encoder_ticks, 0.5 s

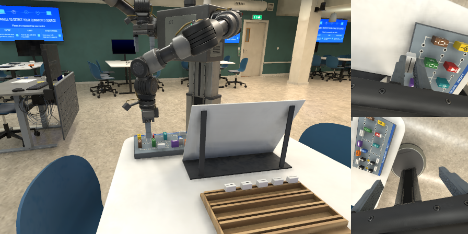R joints 119 15 -80 143 -76 31 -135, 301 -100 455, 0 0 -100, 0 -100 0, 110. L joints 80 18 -111 87 -66 -8 -59, 513 152 117, 0 0 -100, -61 -79 0, 16. Torso joints 830. Base. Camera 1064 794 479, -71 -63 -32, -66 75 0
3407,2214,1143,3676,1187,2397,514,110,2962,2248,785,3036,1301,1959,1381,16,830,0,0,2048

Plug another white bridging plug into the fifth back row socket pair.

3407,2214,1143,3676,1188,2397,515,110,2934,2203,787,3031,1301,1931,1426,0,830,0,0,2048
